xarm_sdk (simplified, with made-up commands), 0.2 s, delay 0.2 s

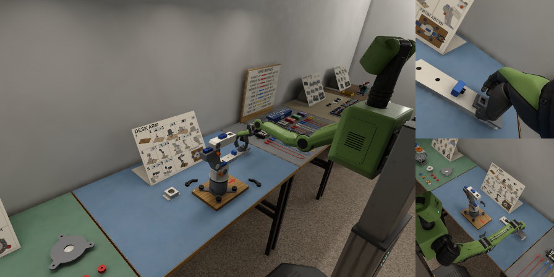R 707 -91 54, 0 2 -100, 99 12 0, 42, tips 15 18 124, 24 75 125, 6 75 125, -10 40 66. Base. Camera -228 967 826, 68 -57 -46, -62 -79 6
arm.set_servo_cartesian([707.1, -90.7, 53.6, 179.9, -1.2, 96.9])
arm.set_gripper_position(373)
arm.move_thumb(15.2, 18.1, 124.5)
arm.move_index(23.5, 75.4, 125.2)
arm.move_middle(6.0, 75.0, 125.2)
arm.move_ring(-9.9, 40.3, 66.1)
base.move(0.0, 0.0, 0.0)

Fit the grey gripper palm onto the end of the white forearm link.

arm.set_servo_cartesian([707.4, -91.1, 50.5, 179.8, -1.1, 96.9])
arm.set_gripper_position(374)
arm.move_thumb(15.3, 18.4, 124.5)
arm.move_index(23.5, 75.2, 125.1)
arm.move_middle(5.9, 74.7, 125.1)
arm.move_ring(-9.9, 40.3, 65.6)
